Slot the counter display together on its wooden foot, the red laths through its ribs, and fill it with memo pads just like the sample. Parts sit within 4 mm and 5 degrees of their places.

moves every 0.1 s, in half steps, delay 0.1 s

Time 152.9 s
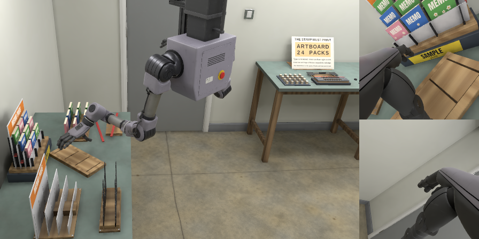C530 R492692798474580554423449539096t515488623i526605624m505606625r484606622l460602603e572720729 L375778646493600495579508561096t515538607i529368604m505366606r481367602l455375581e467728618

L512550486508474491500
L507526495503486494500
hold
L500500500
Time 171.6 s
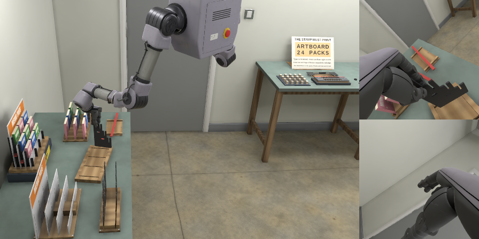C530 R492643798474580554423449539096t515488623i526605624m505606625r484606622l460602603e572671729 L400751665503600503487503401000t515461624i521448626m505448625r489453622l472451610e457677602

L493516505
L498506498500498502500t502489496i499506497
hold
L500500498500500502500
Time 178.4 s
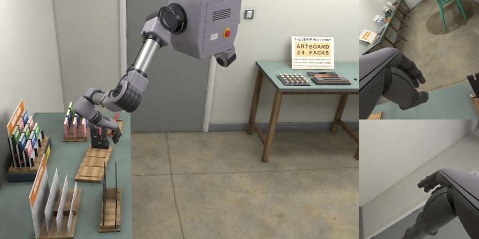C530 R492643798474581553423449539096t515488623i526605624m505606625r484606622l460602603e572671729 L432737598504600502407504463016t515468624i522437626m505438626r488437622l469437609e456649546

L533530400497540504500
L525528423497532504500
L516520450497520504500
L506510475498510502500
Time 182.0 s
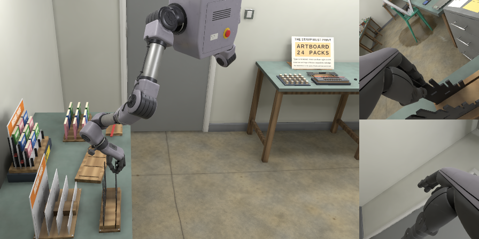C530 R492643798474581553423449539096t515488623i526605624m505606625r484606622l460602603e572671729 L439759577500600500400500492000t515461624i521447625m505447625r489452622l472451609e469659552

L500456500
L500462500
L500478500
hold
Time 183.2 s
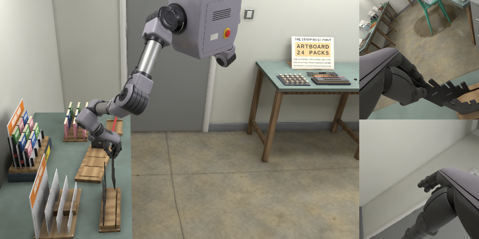C530 R492643798474580554423449539096t515488623i526605624m505606625r484606622l460602603e572671729 L432746591501600500406501465000t515461624i521447625m505447625r489452622l472451609e461653547

L439502610502438498500
L436506607502436500500
L434512603502438500500
L431516598502440500500
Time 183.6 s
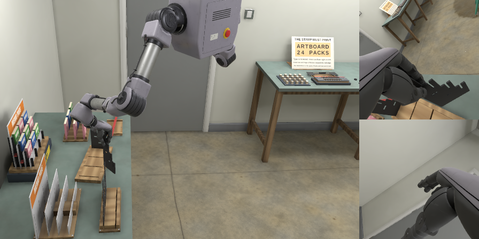C530 R492643798474580554423449539096t515488623i526605624m505606625r484606622l460602603e572671729 L420746615502600502433502426000t515461624i521447625m505447625r489452622l472451609e459661558

L427516599502440500500
L428516593502442502500
L431520584502446502500
L440524571502454502500
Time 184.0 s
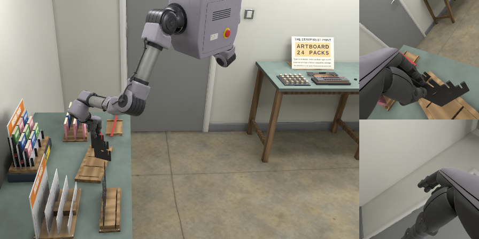C530 R492643798474580554423449539096t515488623i526605624m505606625r484606622l460602603e572671729 L404749636502600503471504404000t515461624i521447625m505447625r489452622l472451609e457670574

L460524546502470502500
L480520521500486502500t502491497m500504498
L493514505500494502500
hold
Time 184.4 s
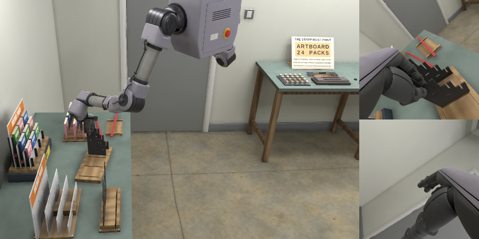C530 R492643798474580554423449539096t515488623i526605624m505606625r484606622l460602603e572671729 L395754647501600505495505400000t515461624i521447625m505447625r489452622l472451609e456674587

L500502498500500502500
hold
hold
hold
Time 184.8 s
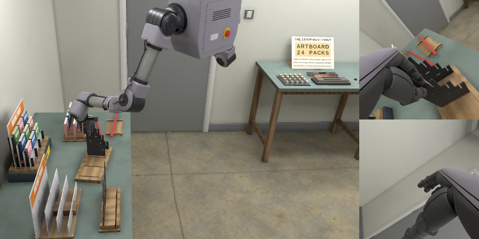C530 R492643798474581553423449539096t515488623i526605624m505606625r484606622l460602603e572671729 L395755647500600504496504400000t515461624i521447625m505447625r489452622l472451609e456674587

hold
hold
hold
L500502500500502500500
L500506502
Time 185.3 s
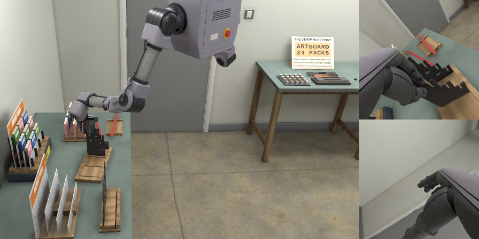C530 R492643798474581553423449539096t515488623i526605624m505606625r484606622l460602603e572671729 L395755647500600504496504400000t515461624i521447625m505447625r489452622l472451609e456674587

L500508502500502498500
L500506502500502498500
hold
hold
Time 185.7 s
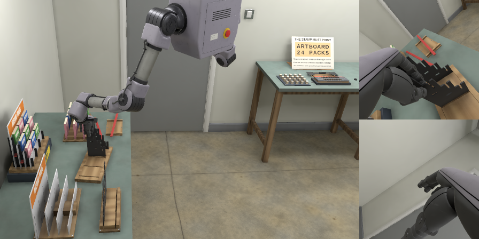C530 R492643798474580554423449539096t515488623i526605624m505606625r484606622l460602603e572671729 L395756647501600505494505400000t515461624i521447625m505447625r489452622l472451609e455674588

hold
L500506498
L500510498
L500512500
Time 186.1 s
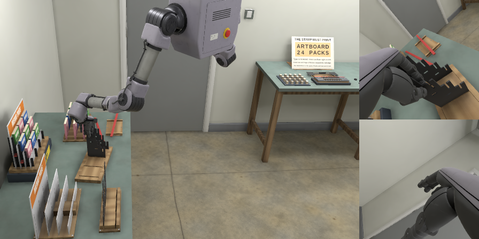C530 R492643798474581553423449539096t515488623i526605624m505606625r484606622l460602603e572671729 L395757647501600505494505400000t515461624i521447625m505447625r489452622l472451609e455674589

L498512500
L500508500
L500502500
hold
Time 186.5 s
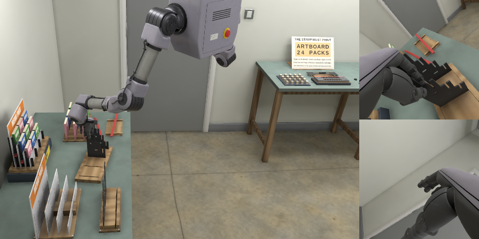C530 R492643798474580554423449539096t515488623i526605624m505606625r484606622l460602603e572671729 L395759647501600505494505400000t515461624i521447625m505447625r489452622l472451609e454674590

hold
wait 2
L500504500
L498510500500502500500
L498512502
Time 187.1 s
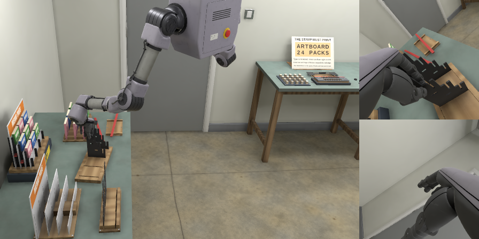C530 R492643798474581553423449539096t515488623i526605624m505606625r484606622l460602603e572671729 L395760647501600505494505400000t515461624i521447625m505447625r489452622l472451609e454674590

L500510502
hold
hold
hold
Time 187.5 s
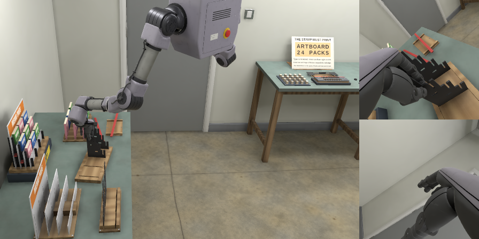C530 R492643798474581554423449539096t515488623i526605624m505606625r484606622l460602603e572671729 L395761647501600505493505400000t515461624i521447625m505447625r489452622l472451609e453674592

Lt501495499i500503499m500502499
L500498500t501500500i500501500m500501500
Lt500501500i500499500m500499500r500499500l500499500
L500498500
L500498500t500500499i500499500m500498500r500498500l500498500
